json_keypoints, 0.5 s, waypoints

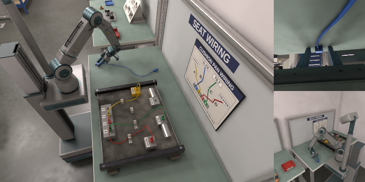R 293 240 16, -76 3 -64, -5 -100 0, 44. Base. Camera 324 -874 918, 17 62 -77, 96 -27 0
{"arm": {"points": [384.7, 236.2, 92.8, 294.4, 272.1, 15.5, 291.4, 208.6, 15.6]}, "base": [0.0, 0.0, 0.000]}

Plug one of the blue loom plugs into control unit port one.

{"arm": {"points": [384.7, 235.5, 93.0, 293.7, 250.5, 15.5, 292.6, 230.6, 15.5]}, "base": [0.8, -0.1, 0.000]}
